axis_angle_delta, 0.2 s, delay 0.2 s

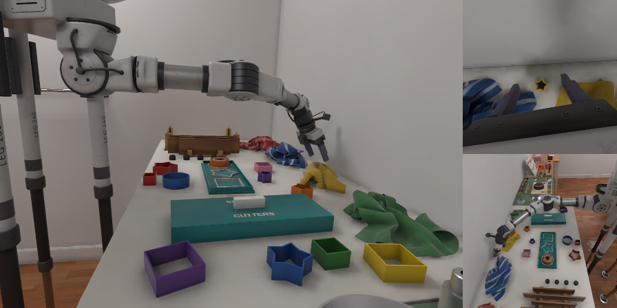R 824 516 60, 42 27 -87, 55 -84 0, 81. Base. Camera 716 -566 272, -22 95 -21, 97 23 4

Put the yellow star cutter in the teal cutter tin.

position: -0.1 -0.1 -0.2; rotation: 0.00 -0.03 -1.00 2.0; gripper: 4.3
base: 0.0 0.0 0.0
